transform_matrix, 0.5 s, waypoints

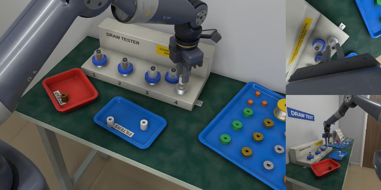R 639 -193 95, 1 0 -100, -52 -85 0, 20. Base. Camera -19 -460 722, 60 37 -71, 53 -85 0
matrix: 0.854 -0.520 0.007 0.639 -0.520 -0.854 -0.004 -0.193 0.008 -0.001 -1.000 0.095; gripper: 0.020
base: 0.000 0.000 0.000

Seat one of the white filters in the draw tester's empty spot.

matrix: 0.854 -0.520 0.008 0.639 -0.520 -0.854 -0.003 -0.193 0.008 -0.001 -1.000 0.079; gripper: 0.016
